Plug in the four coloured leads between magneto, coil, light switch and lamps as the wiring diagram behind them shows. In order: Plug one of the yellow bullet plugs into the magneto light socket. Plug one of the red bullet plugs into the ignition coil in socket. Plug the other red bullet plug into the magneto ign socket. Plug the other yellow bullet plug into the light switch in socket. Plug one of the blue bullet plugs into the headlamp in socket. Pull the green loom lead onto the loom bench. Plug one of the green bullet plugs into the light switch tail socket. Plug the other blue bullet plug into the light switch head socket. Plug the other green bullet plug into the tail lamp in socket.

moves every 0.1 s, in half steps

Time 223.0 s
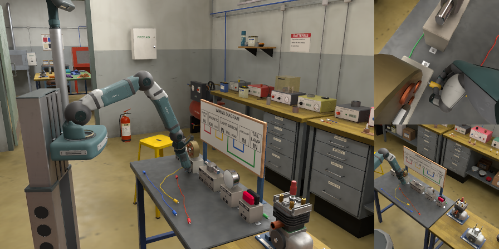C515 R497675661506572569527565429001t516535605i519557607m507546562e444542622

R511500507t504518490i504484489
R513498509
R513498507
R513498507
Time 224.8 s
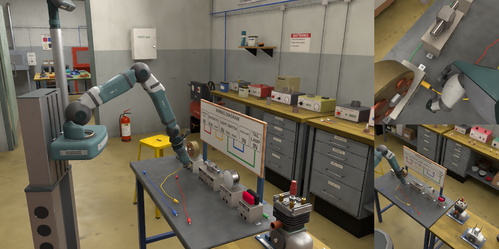C515 R494663654503573569540562433018t516524606i517571608m507543571e441532618

R475468449489440469500t501501500i500499500m500500504
R475484449483434464500t501500500i500499500
R475494449479434462500
R475500447477436462500
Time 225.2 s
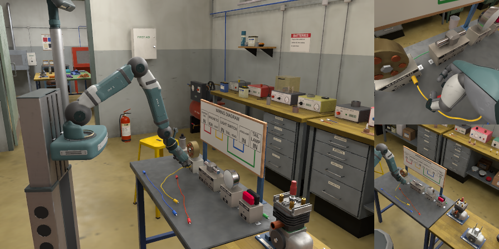C515 R488661643492581558580539455017t517524606i517570608m507543574e439525611

R473508449473436461500
R476520458469438461500
R479532468469440461500
R484542480473452467500
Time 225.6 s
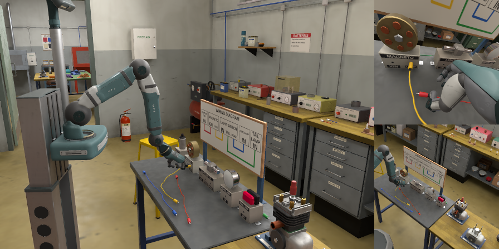C515 R484665635495592539598512485017t517524606i517569608m507543574e442528609

R489546491478464476500
R494542499487478487500
R498532502
R500518502
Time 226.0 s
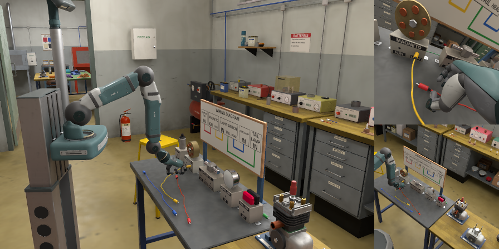C515 R482674633499596529600500503017t517524606i517569608m507543574e446536611

hold
hold
hold
hold
R502512520500496500500t500501499i500498499
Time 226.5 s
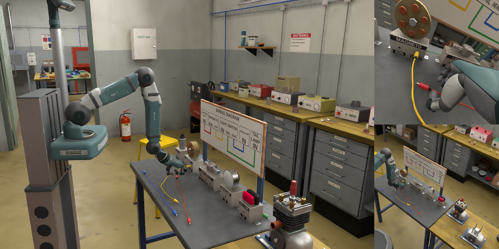C515 R482674634499596529600500503017t517524606i517569608m507543574e447537611

R503526536500492500500t500507498i501492497m500500498
R503534532t500502499i500497499m499500500
R501530516t501509498i501492498m500500498
R500524504t500499501i500500501m500500501
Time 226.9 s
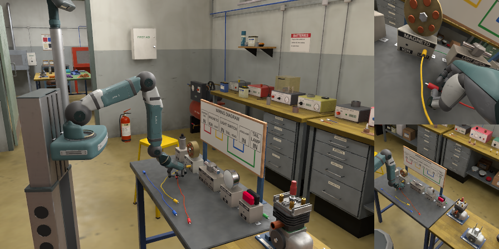C515 R483680639498596529600500506010t517529605i518564606m506543573e448542615

R500516502t501505499i501494499m500500499
R500508502t500498501i500501501m500500502
Ri499503501
R500500500500500500500i499504502
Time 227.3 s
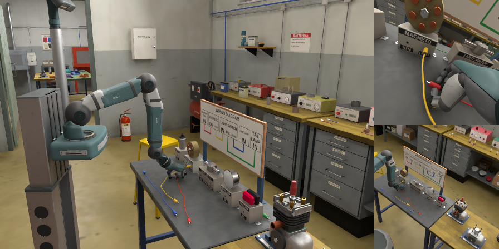C515 R483682639498596529600500506009t518530605i518564607m506543574e449545616

Rt500498501
R500500500t500504501i500496501
R500502498
R500504498i501495500
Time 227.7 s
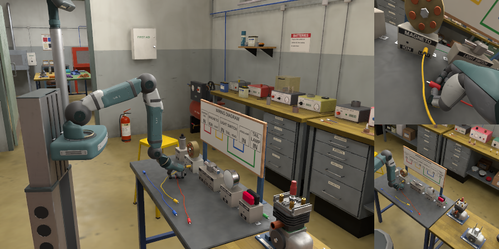C515 R483682639498596529600500506005t518532607i518561608m506543574e449545616

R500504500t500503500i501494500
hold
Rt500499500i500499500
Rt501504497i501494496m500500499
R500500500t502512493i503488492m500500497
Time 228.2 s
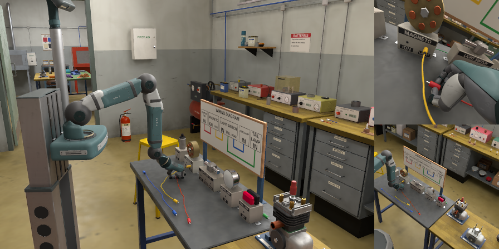C515 R483682639498596529600500506003t518533606i519558608m506543574e449545616

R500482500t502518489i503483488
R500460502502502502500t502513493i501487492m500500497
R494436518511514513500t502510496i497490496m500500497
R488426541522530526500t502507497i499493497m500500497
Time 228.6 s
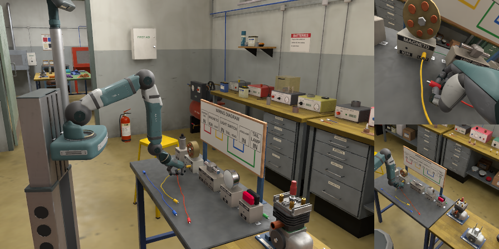C515 R483675641496595532600503503000t517535605i519556607m506543570e446538615

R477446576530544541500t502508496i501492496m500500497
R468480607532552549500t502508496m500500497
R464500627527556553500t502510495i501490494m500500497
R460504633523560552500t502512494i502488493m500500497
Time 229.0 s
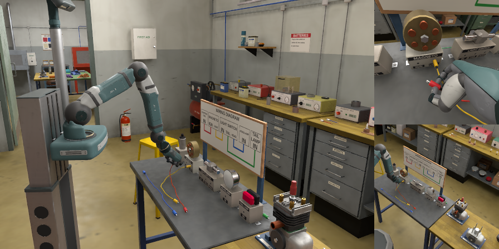C515 R477668658484584552592532477000t518535606i519557608m506543567e437531623

R458504633517564550500t502514493i503487492m500500497
R458504633510566547500t502515491i503485491m500501498
R464508633504568545500t502517490i503484489m500501498
R474512628498568538500t503518490i504483489m500501499
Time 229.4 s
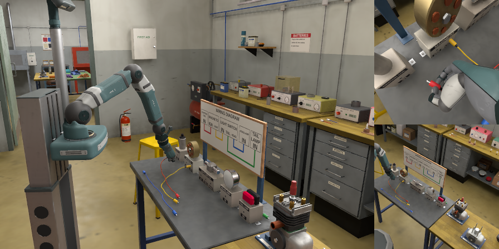C515 R469669689486571569552564443000t518535605i519556607m506544564e429536637

R499520598495554528500m500501499
R524524563497534516500
R531522531499518506500
R523516514
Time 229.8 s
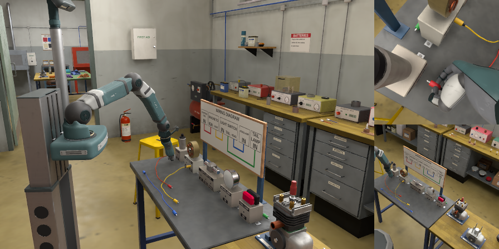C515 R471673704496572569524568431000t518535605i519556607m506545563e427548644

R512506505t502516491i503485490
Rt501512494i502488493m500500499
Rt501508497i502492496
R500500498t501507497i500492496
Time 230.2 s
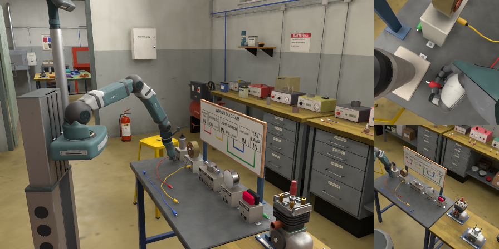C515 R473674705496572570524568431001t517535605i522556608m506545562e428549645

hold
hold
hold
R500500500496506504500
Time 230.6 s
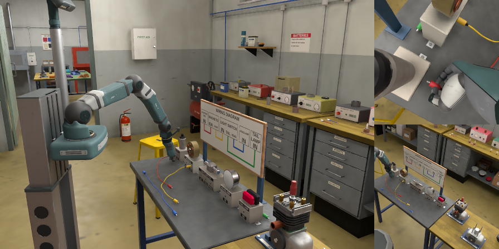C515 R473674705496572570524568431001t518535606i518557608m506545562e428549645

R502500502493512509500
R502500502491514511500
R502500502491514509500
R504498502
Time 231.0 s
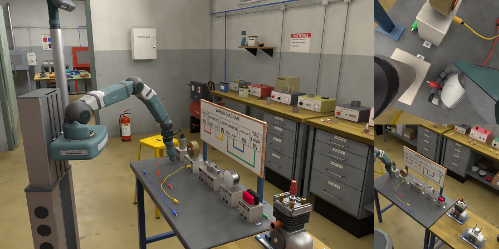C515 R473675705497575566515566426002t518534606i518557608m506545562e428552645

R508498503498504502500
R512500503
R514500505
R510500505
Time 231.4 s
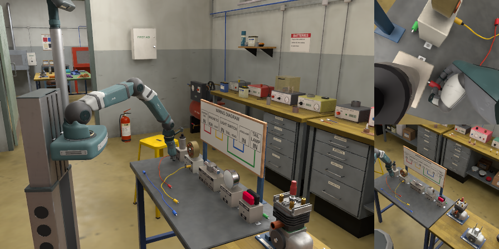C515 R475674706498576565512565425002t518534606i518557608m506545562e429554645

R508500503
R508498503500500500500t502510495i502490494m500500501
Rt502512494i502488493
Rt503514493i503487492
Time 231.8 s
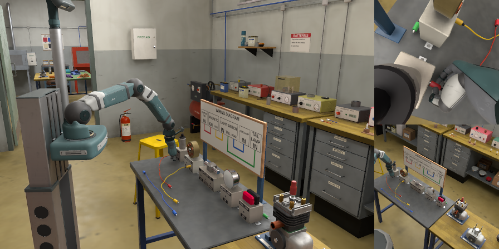C515 R476675706498576565511564424001t517535605i520557608m506545562e429554645

Rt503515492i502485490
Rt504516491i499483488
R498500498t505512494i502487492
R491502493500498500500t505514493i503486492
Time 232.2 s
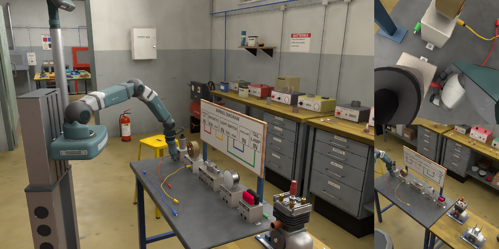C515 R476674706498576565512565425000t516535605i519556608m506545563e429554645

R485500491502494498500t505516491i503485490
R483500490507490493500t505518490i504483488
R487498493509486489500t504516491i503484489
R491500493507486491500t503512494i502488492m500500499
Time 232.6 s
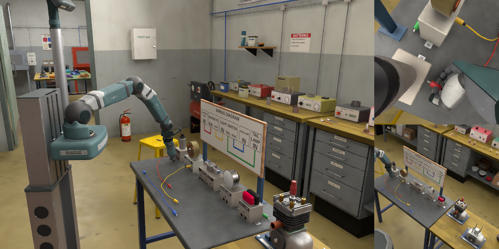C515 R473675705497574568519567428000t517535605i519556608m506545563e428551645

R496498496505490494500t503508497i501492495
R498498498502496496500t503507497
hold
hold
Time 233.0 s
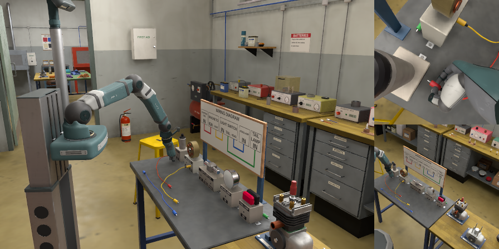C515 R473674704496572569524568431001t519535606i518557608m506545562e428549644

hold
hold
R502500500504498496500
R504500502507494493500
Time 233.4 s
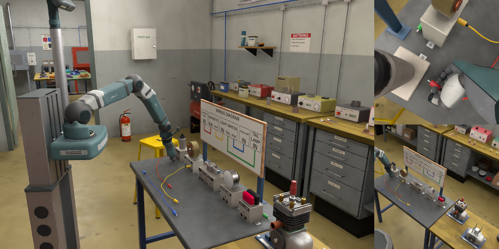C515 R473674705496571570526569432002t519535606i518557608m506545562e428549644

R506500503509492491500
R506500503509492491500
R508500503507496493500
R508500503
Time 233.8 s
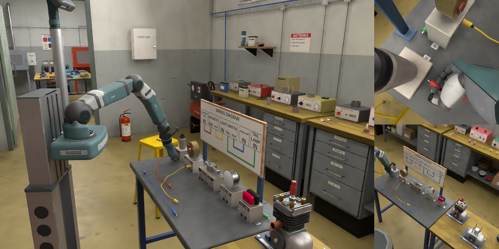C515 R474674706497568574533570437002t519535606i518557608m506545562e428548644

R510500505
R512500505
R512500505
R508500503
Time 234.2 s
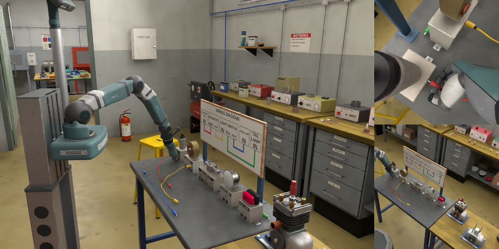C515 R476674706497568574533570437001t519535605i518557608m506545562e429550644

R506500501t501508496i502491494m500500501
R504500500t501510496i502489493
Rt502512495i503487492
Rt502514493i503486490
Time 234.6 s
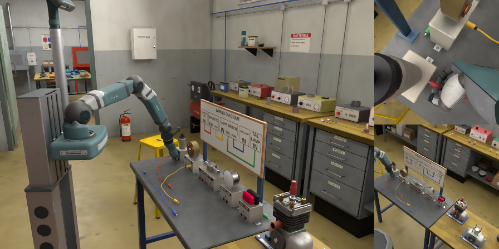C515 R477674706498568574533570437001t518535605i518557608m506545563e429550644

Rt503517491i504483488
R504500504
R505500507t503518491i504482488
R509500509
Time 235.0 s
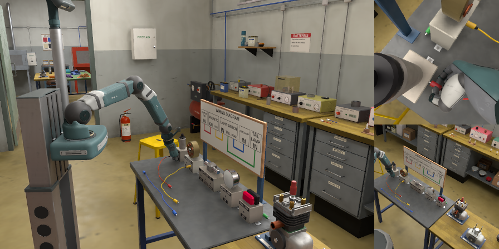C515 R477674707498568574533570437000t517535605i519557607m506545563e429550644

R513498511500500500500
R515498511
R515496511
hold
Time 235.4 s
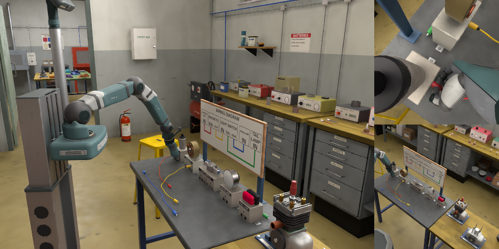C515 R478675708497568573533570436000t517536605i519557607m506545563e430552644

hold
R507496509t503514493i503486492
R501496506500498500500t501505498i501495498
R499498506t500499500i500501500
R496496502t500497500i500502499
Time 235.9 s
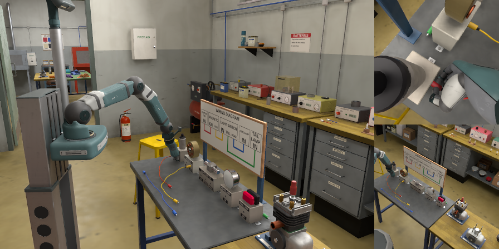C515 R478674708497568573533570436002t516535605i518558608m506545563e430551644

R491482493t500495500i500504499
R486464481500498498500t500489500i499512499m500499505
R482442460499488494500t500491502i498512499m500499506
R479434440497472490500t501495501i499508499m500500506
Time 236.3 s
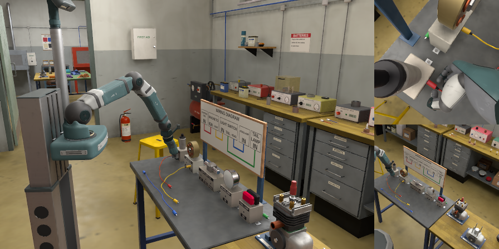C515 R476668704496568573536569438016t516525606i517569607m506544566e428543642

R485448422496454482500i500501500m500500506
R492470409492440473500m500500505
R497486401489432467500m500499504
R499492398485432464500
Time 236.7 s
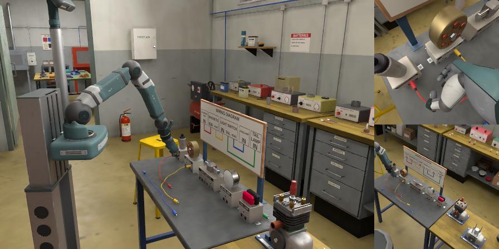C515 R473660688483572567564560452018t517525606i517570607m506544572e429529632

R499496400483434464500m500500501
R499496400479434464500m500500501
R499496401477436462500
R497496401473438461500
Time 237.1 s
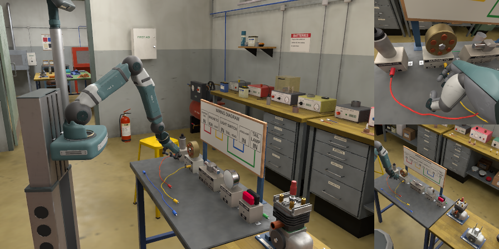C515 R473660664477587544594531488017t517525606i517570607m506543574e432524623

R495498401471440461500
R495498401467440461500
R495498403465442463500
R495498403461444462500
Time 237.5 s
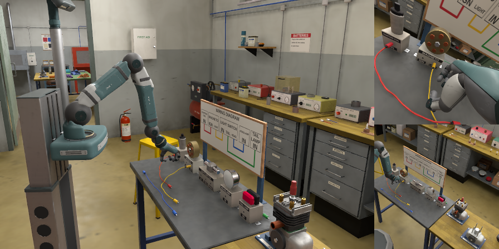C515 R472659646488597520597508521017t517525606i517570607m506543574e434521614

R493498405459446462500
R493502405457448462500
R495514407453450464500
R498528413453452466500
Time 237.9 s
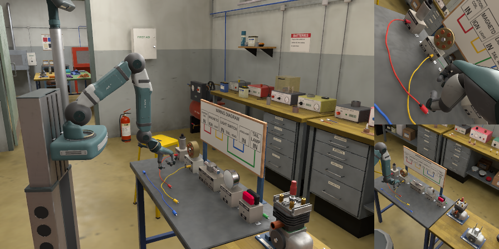C515 R472659625513599491583495556017t517525606i517570607m506543574e438521608

R500546434458460472500
R504554458470472479500
R506548478483484488500
R505534490
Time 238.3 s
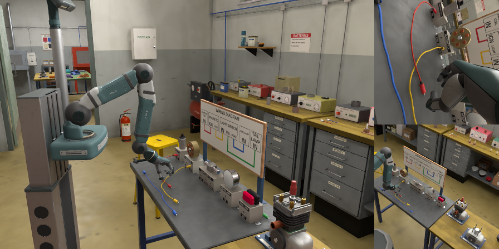C515 R473669613535589472565498576017t517525606i517570607m506543574e447533606

R502518496
hold
hold
hold
hold
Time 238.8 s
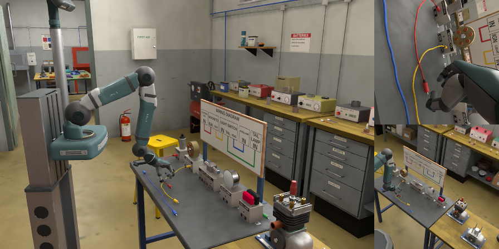C515 R473672612536589471565499576017t517525606i517570607m506543574e448536606

R504520502t500501500i500499500
R507540507t500506498i500494498m500500498
R508544505t500502500i500498500m499500500
R506534501t501507498i501494498m500500498
